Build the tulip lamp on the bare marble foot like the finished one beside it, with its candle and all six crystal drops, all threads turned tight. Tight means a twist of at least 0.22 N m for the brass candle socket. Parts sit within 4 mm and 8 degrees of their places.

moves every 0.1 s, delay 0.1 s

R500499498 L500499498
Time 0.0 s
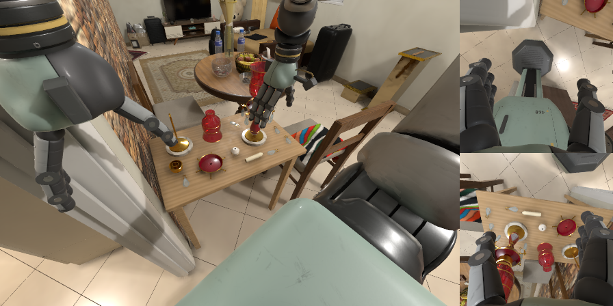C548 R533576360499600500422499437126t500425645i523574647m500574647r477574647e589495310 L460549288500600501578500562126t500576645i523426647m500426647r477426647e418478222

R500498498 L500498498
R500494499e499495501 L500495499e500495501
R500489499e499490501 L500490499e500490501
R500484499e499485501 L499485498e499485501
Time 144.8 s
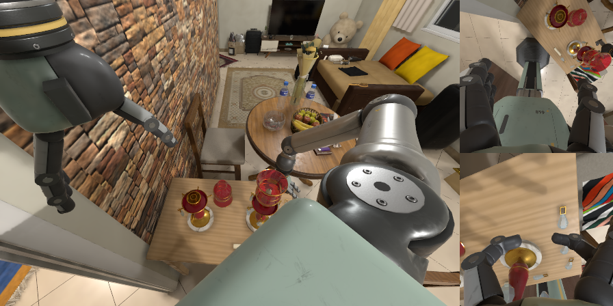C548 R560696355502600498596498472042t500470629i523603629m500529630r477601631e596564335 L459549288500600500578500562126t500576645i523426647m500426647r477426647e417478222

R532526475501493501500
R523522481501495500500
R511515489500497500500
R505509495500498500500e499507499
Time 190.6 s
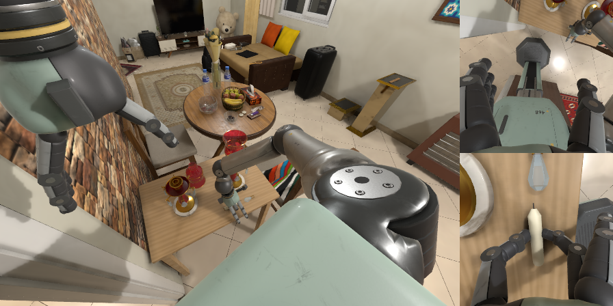C548 R504713349518598509547500412012t500484644i523590639m500514645r477591638e546594346 L460549288500600500578500562126t500576645i523426647m500426647r477426647e418478222

Ri500497502r500493504
Rr500493504
Rr500493503
hold
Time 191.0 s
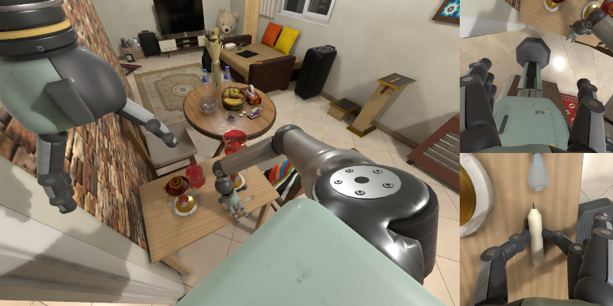C548 R504713349518598509547500412012t500484644i523588641m500514645r477582643e546594346 L460549288500600500578500562126t500576645i523426647m500426647r477426647e418478222

R500496499r500497502
R499492499
R497485498501504503500
R495479497503509506500
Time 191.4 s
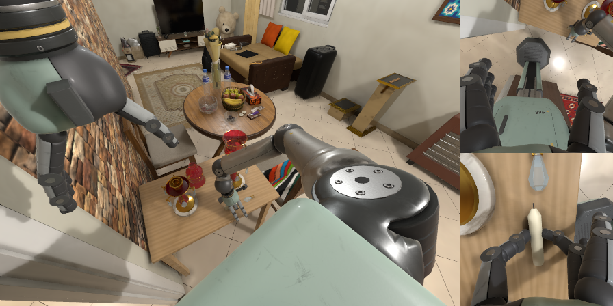C548 R503711349518598509546500411012t500484644i523587641m500514645r477579645e547594346 L460549288500600500578500562126t500576645i523426647m500426647r477426647e418478222

R490474495504517511500
R485471492504525516500r500501499
R482470490503531520500
R480471490501535523500
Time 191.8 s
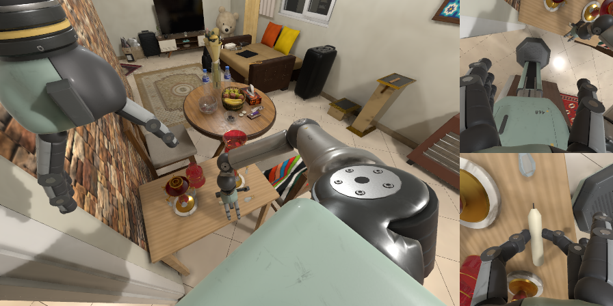C548 R498699347502599512517511402012t500484644i523587641m500514645r477578645e557589347 L460549288500600500578500562126t500576645i523426647m500426647r477426647e418478222

R478471489498537525500r500499500
R477471488495537525500
R477471488493536525500
R477472489490534526500e529491490
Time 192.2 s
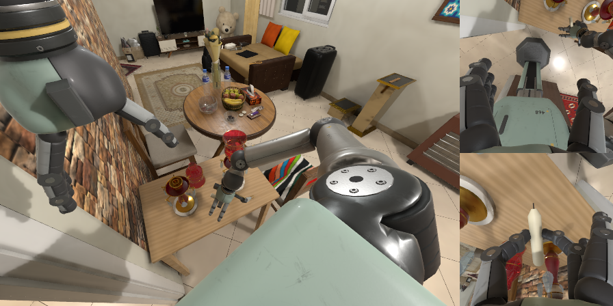C548 R487687343473595514460502409012t500484644i523587641m500514645r477578645e572586343 L460549288500600500578500562126t500576645i523426647m500426647r477426647e417478222

R478472489487533526500e526491490
R478471489485532526500e523494489
R477471488482531526500e520497489
R477472489479529526500e516499490
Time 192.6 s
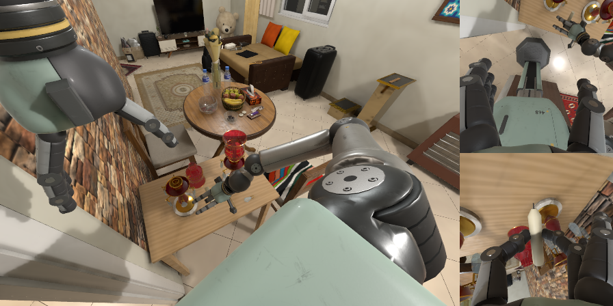C548 R477674338446583516427464441012t500484644i523587641m500514645r477578645e584583339 L460549288500600500578500562126t500576645i523426647m500426647r477426647e417478222

R476472492477528527500e512500492
R477472496475526527500
R476471499473523527500
R477471502471521526500
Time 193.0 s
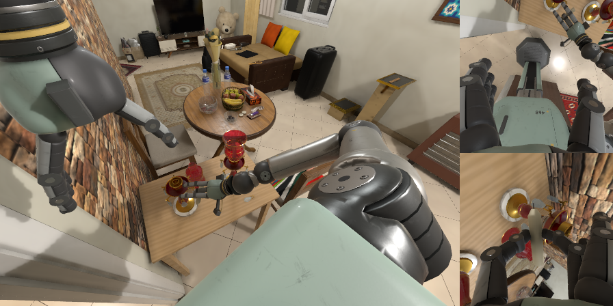C548 R467662337424563516435424492012t500484644i523587641m500514645r477578645e589583335 L460549288500600500578500562126t500576645i523426647m500426647r477426647e417478222

R476470503469519526500
R477471503468516526500
R477471504467513526500
R477471504466511525500e491515499
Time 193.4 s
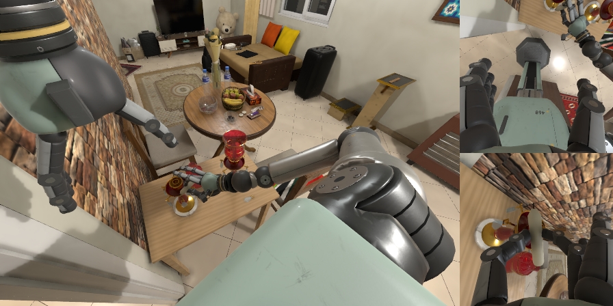C548 R456648338408536515473415545012t500484644i523587641m500514645r477578645e590587333 L460549288500600500578500562126t500576645i523426647m500426647r477426647e417478222

R477474506464508525500e487518499
R477477509464505525500
R480487514464502524500
R483497519463500524500
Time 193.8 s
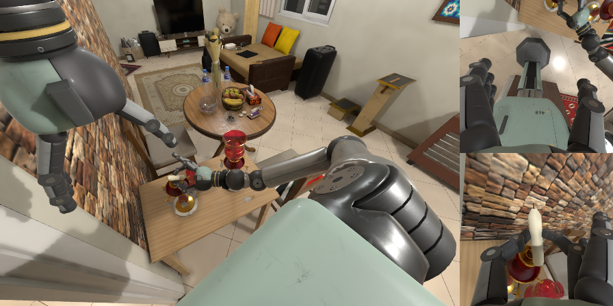C548 R446637342401507512506447584012t500484644i523587641m500514645r477578645e585594332 L460549288500600500578500562126t500576645i523426647m500426647r477426647e417478222

R487506519466498521500
R491512516472496517500
R494512510481497512500
R497509503489498507500e486515494
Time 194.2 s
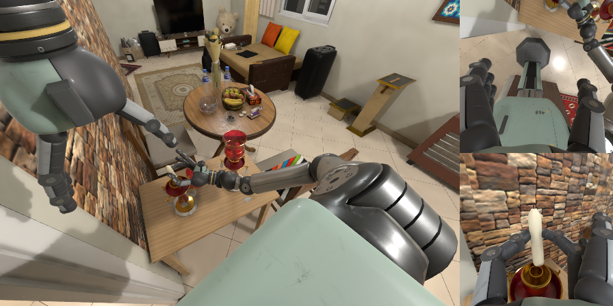C548 R442640350402483509510493599012t500484644i523587641m500514645r477578645e576608327 L460549288500600500578500562126t500576645i523426647m500426647r477426647e417478222

R499504500495499504500
R500500499499500501500
hold
hold
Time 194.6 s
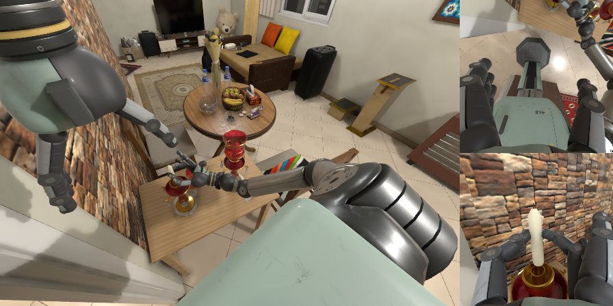C548 R441642351403479509509500600012t500484644i523587641m500514645r477578645e572612326 L460549288500600500578500562126t500576645i523426647m500426647r477426647e418478222

R502501497
R504502496500500500500
R503503497
R501504498
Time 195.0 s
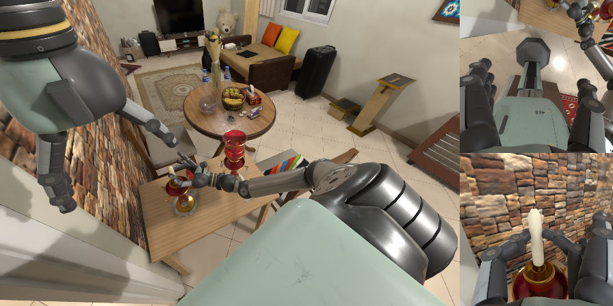C548 R442642351403479509509500600012t500484644i523587641m500514645r477578645e573612325 L460549288500600500578500562126t500576645i523426647m500426647r477426647e418478222

hold
hold
R500499498
hold
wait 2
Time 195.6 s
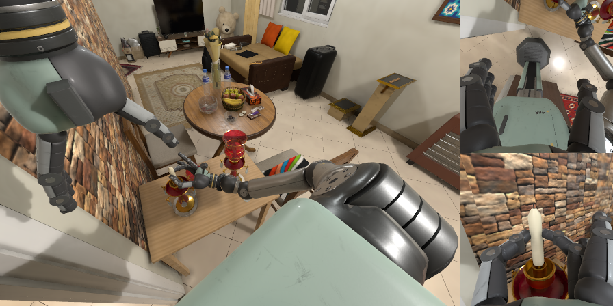C548 R442644350403479509509500600012t500484644i523587641m500514645r477578645e573613325 L460549288500600500578500562126t500576645i523426647m500426647r477426647e417478222

R500499499
R500500499
R500502499
R500504499
R500504499
R500504499
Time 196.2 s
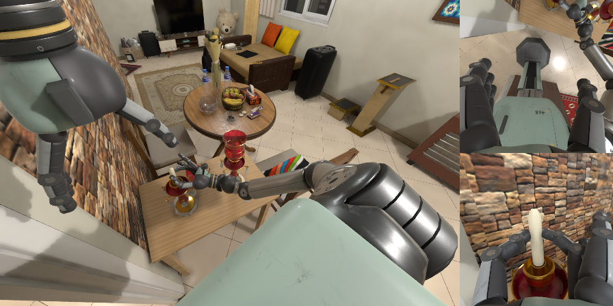C548 R443645350403479509509500600012t500484644i523587641m500514645r477578645e572614325 L460549288500600500578500562126t500576645i523426647m500426647r477426647e417478222

R500505498
R500505498
R500506499
R500506499
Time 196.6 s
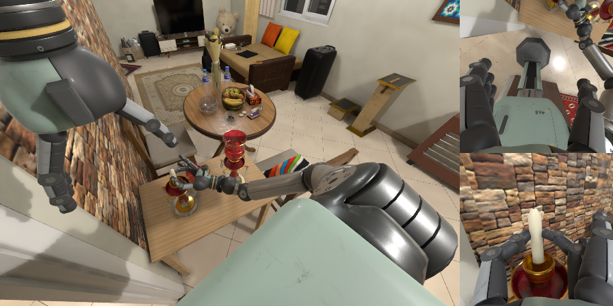C548 R443647351403479509509500600012t500484644i523587641m500514645r477578645e571615324 L460549288500600500578500562126t500576645i523426647m500426647r477426647e417478223

R500506499
R500506499
R500505499
hold
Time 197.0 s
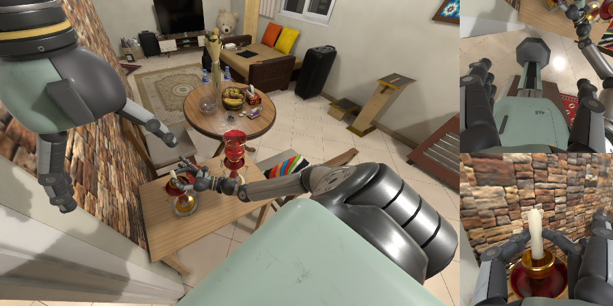C548 R442649351403479509509500600012t500484644i523587641m500514645r477578645e570616323 L460549288500600500578500562126t500576645i523426647m500426647r477426647e417478223

hold
Rt500526486m500463478
Rt500516494i500498501m500470488
Rt500495505i500494503m500498503r500498501
Rt500462507i500493503m500536506r500497501
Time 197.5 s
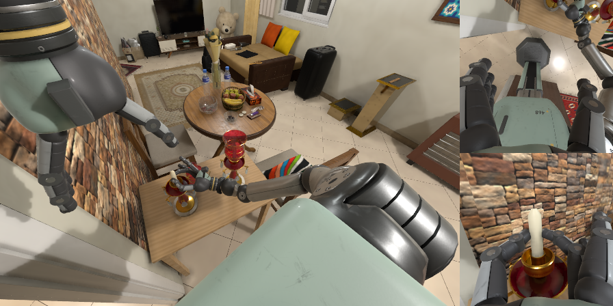C548 R442650351403479509509500600013t500483644i523586642m500514646r477578645e570616323 L460549288500600500578500562126t500576645i523426647m500426647r477426647e417478223

R500500498500500500500t500447501i500492503m500548503
Rt500454498i500492503m500553497r500498501
Rt500469494
Rm500517495
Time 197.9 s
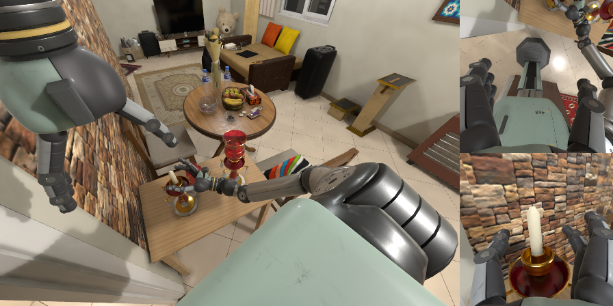C548 R443650350403479509509500600099t500440650i523577646m500557652r477575646e570616322 L460549288500600500578500562126t500576645i523426647m500426647r477426647e418478222

hold
Rt500498498i500498500m500501499r500498500
R503500499502501499500t500503499i500495500m500496499r500495500
R508501498504503497500r500495500
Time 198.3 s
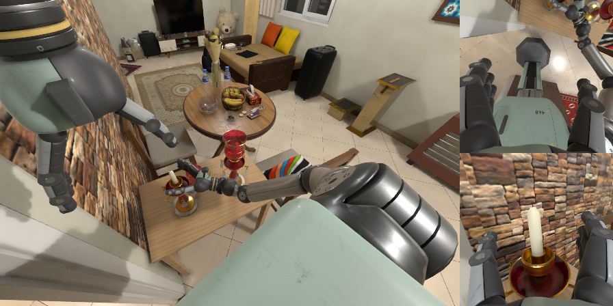C548 R443650350403479509509500600126t500427646i523573647m500573647r477574647e570616323 L460549288500600500578500562126t500576645i523426647m500426647r477426647e417478222

R515501497508505494500t500501500i500501500m500501500r500501500
R522502498513507491500t500507502i500496501m500497501r500496501
R530504498518509487500t500500499i500499500m500498500r500498500
R535506497521511485500t500504501i500498501m500497501r500498501e528475505
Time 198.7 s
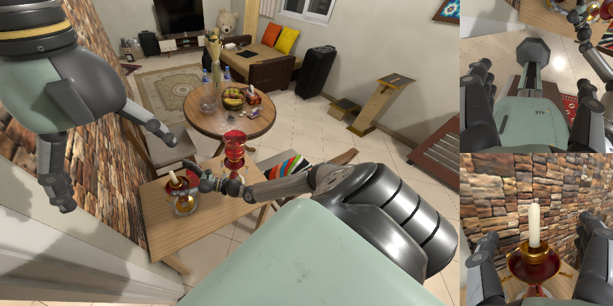C548 R449651350402486514516487598123t500430646i523570647m500570647r477570647e577612323 L460549288500600500578500562126t500576645i523426647m500426647r477426647e418478222

R536508496523511483500t500513503i500494502m500493502r500494502
R534510497525511481500t500499500i500501500m500501500r500501500
R530513498526511480500t500505501i500497500m500497500r500497500
R526515498527510479500t500511501i500494501m500494501r500494501
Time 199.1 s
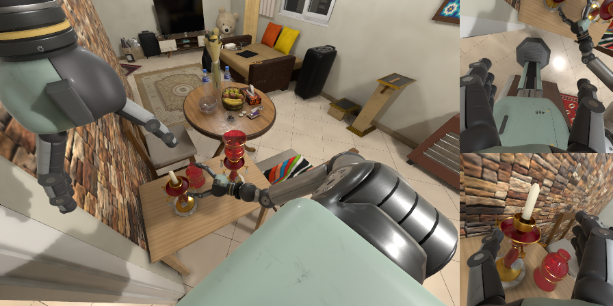C548 R464655350405504530524451584110t500437648i523566648m500565648r477565648e588602324 L460549288500600500578500562126t500576645i523426647m500426647r477426647e417478222

R524517499529509476500t500514501m500493501r500492501
R523521501530509473500t500491497i500504498m500505498r500504498
R521524503532508469500r500507498e497509495
R518525504532507466500e492514495
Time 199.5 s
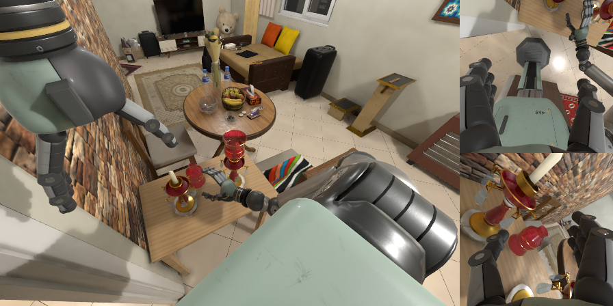C548 R475664351415520549510415552100t500444648i523562649m500561648r477561648e592601322 L460549288500600500578500562126t500576645i523426647m500426647r477426647e417478223

R516525506530505464500e489516494
R515526506528503462500m500501500e487518494
R512523507524500462500
R508521506520498464500
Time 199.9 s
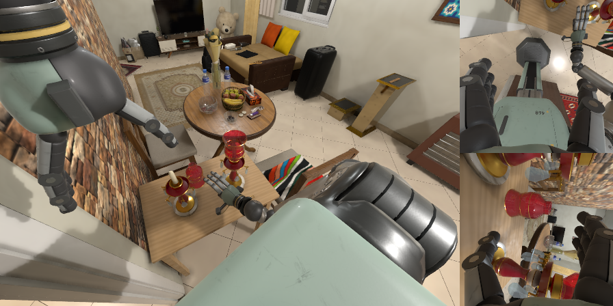C548 R483676355435534568463408511119t500431645i523568646m500568646r477568647e588608320 L460549288500600500578500562126t500576645i523426647m500426647r477426647e417478223

R503518507516497469500
R500518507512497474500
R498516508509497480500
R497512507506497485500
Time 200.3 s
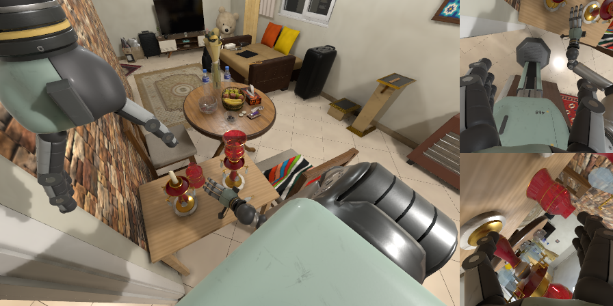C548 R486685358451544576425435489120t500430645i523568646m500568647r477568647e581614318 L460549288500600500578500562126t500576645i523426647m500426647r477426647e417478223

R498508505503498491500
R499505503502499495500
hold
hold
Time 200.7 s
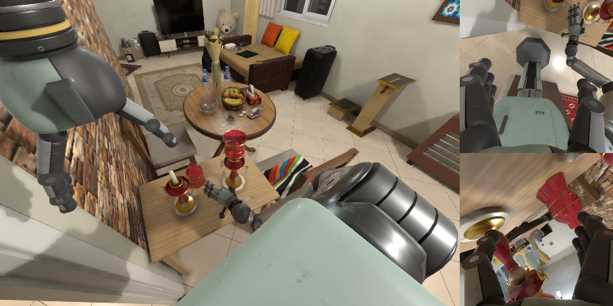C548 R485690361456546577416449483120t500430645i523568646m500568647r477568647e578616318 L460549288500600500578500562126t500576645i523426647m500426647r477426647e417478223

R500499499
hold
R500499499500500499500t500502500i500498500m500498500r500499500
R501499498501501496500t500504501
R502500499503502492500t500510502i500495501m500496501r500496501
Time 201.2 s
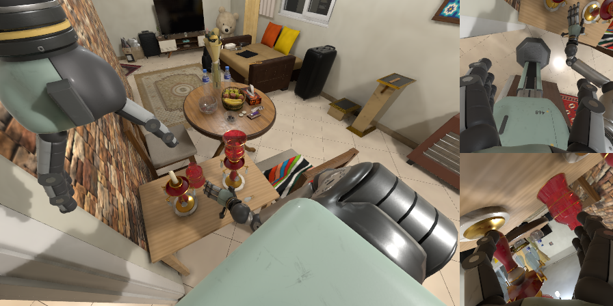C548 R485690361457547577415450483118t500431645i523567647m500567647r477567647e578616318 L460549288500600500578500562126t500576645i523426647m500426647r477426647e417478223

R499505501504503485500t500501500i500499500m500499500r500499500
R495510506504503481500t500504501i500497501m500497501r500498501
R489515513504499483500t500497499i500501500m500500499r500500499e475509503
R486518519503495488500e480503507
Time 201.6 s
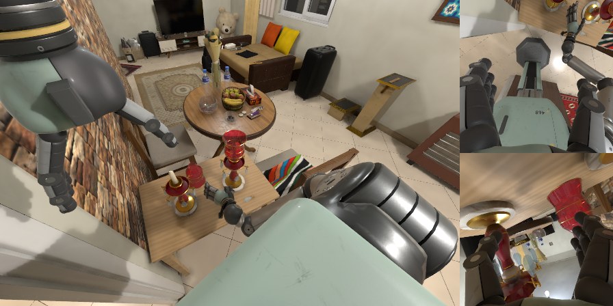C548 R484693364470551581406471484111t500436646i523564647m500564647r477565648e571620317 L460549288500600500578500562126t500576645i523426647m500426647r477426647e417478223

R485515520502492493500t500497499
R483511516501490495500m500501500
R482506513501487496500
R481503511502485497500
